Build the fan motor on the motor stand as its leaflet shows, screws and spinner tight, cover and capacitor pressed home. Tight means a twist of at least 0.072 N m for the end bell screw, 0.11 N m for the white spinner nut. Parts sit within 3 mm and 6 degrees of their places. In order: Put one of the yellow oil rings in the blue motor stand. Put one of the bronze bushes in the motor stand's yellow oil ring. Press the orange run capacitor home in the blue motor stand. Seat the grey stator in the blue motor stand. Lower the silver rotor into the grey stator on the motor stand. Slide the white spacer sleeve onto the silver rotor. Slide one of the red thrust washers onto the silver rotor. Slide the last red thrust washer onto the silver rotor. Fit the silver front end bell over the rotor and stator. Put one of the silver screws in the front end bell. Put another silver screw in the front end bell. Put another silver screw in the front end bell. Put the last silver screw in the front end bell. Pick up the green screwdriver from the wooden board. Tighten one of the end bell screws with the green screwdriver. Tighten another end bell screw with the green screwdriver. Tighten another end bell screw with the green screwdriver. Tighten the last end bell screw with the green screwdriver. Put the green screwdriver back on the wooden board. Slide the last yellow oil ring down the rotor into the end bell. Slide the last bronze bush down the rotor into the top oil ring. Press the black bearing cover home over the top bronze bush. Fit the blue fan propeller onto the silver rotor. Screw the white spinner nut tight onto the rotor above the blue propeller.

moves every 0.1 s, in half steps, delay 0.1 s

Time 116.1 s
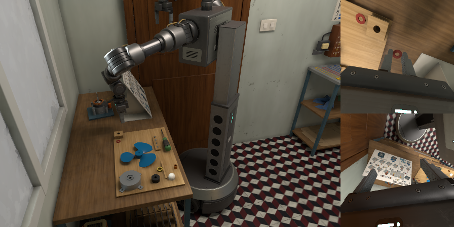C530 R488576651501600500571499430110e526495703 L420686558500600500463500593023e441583511

L422440563
L427436566
L430436569
L431436573e451474574
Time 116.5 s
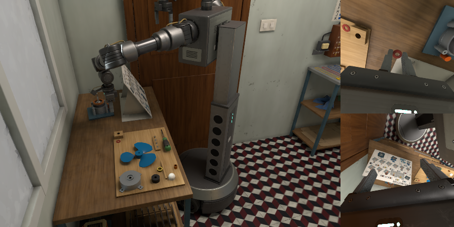C530 R488576651501600500571499430110e526495703 L407675569500600500463500593023e432581523

L436438575e451456580
Re500502497 L437438579e455442587
L438442581e460436593
L438450583e466450599
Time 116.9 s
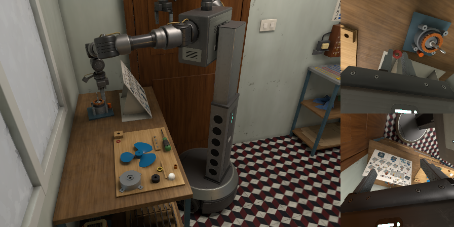C530 R488576651501600500571499430110e526496703 L394663585500600500463500593023e423570540

L439464585e471466602
L448490580e477482602
L456514567
L471528543
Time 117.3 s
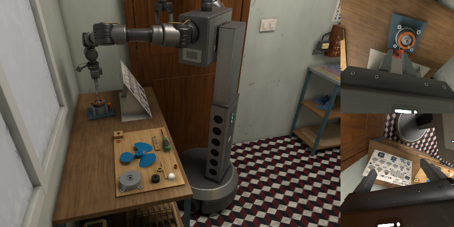C530 R488575651501600500571499430110e527496703 L382658601501600500463500593023e418566560

L486530521
L498522504
L500514500
L501512499
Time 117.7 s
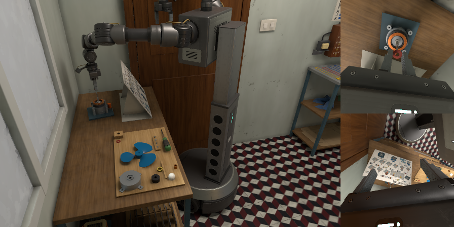C530 R488576651501600500571499430110e527496703 L379663605500600500463500593023e418569564

L500512500
hold
hold
hold
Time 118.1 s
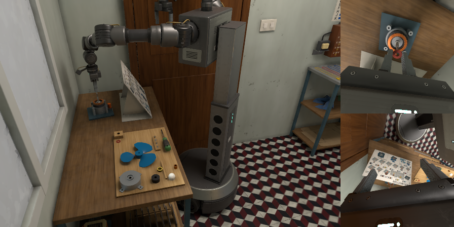C530 R488576651501600500571499430110e527496703 L379665605500600500463500593023e418570565

hold
L501502499
L500506500
L500510500
